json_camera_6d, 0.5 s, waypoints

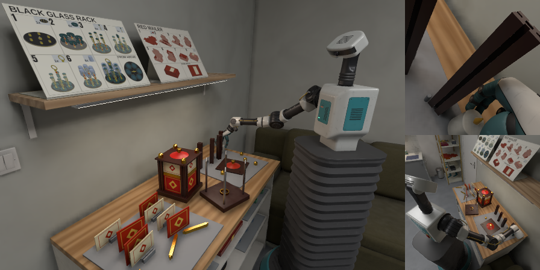R 157 89 1796, -1 95 33, -100 -1 0, 36, tips 15 22 124, 24 73 125, 6 74 124, -10 41 66, -22 39 59. Base. Camera 724, 0 -94 -33
{"arm": {"position": [0.157, 0.089, 1.796], "rotation": [-0.003, 0.327, -0.945, -1.000, -0.006, 0.001], "gripper": 0.036, "thumb": [0.015, 0.022, 0.124], "index": [0.024, 0.073, 0.125], "middle": [0.006, 0.074, 0.124], "ring": [-0.010, 0.041, 0.066], "little": [-0.022, 0.039, 0.059]}, "base": [0.000, 0.000, 0.000]}

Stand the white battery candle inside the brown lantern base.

{"arm": {"position": [0.157, 0.090, 1.797], "rotation": [-0.004, 0.328, -0.945, -1.000, -0.007, 0.001], "gripper": 0.017, "thumb": [0.015, 0.032, 0.122], "index": [0.023, 0.066, 0.124], "middle": [0.006, 0.068, 0.123], "ring": [-0.010, 0.040, 0.063], "little": [-0.020, 0.039, 0.057]}, "base": [0.000, 0.000, 0.000]}
